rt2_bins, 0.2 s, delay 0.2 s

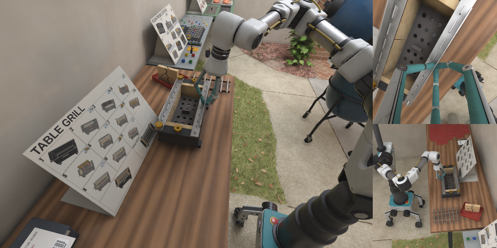R 566 -161 991, 13 1 -99, -98 -13 -13, 0, tips 0 -5 198, 4 6 196, -4 6 196. Base. Camera 447 443 1462, 22 -68 -70, -94 -34 3

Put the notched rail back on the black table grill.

0 128 128 128 128 128 128 210 128 114 131 143 136 132 113 136 132 128 128 128
